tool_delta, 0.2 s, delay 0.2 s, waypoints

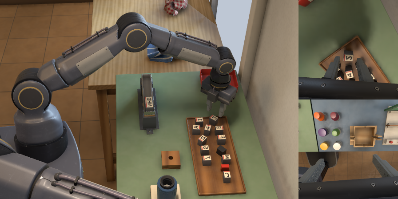R 35 785 297, 0 100 0, 14 0 -99, 110. L 232 1062 1049, 0 100 0, 78 0 -62, 38. Base. Camera 1912, 0 69 72, 100 0 0

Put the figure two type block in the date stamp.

R500500500500500500500 L501501499 B500500500
